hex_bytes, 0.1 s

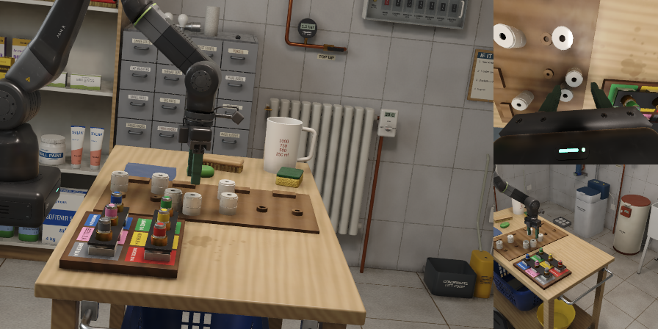R -71 496 1828, -1 100 0, 19 0 -98, 58. Base. Camera 1447, 3 24 97, 99 -10 0

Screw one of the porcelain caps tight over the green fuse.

8037FA84280E7F779478C800800800
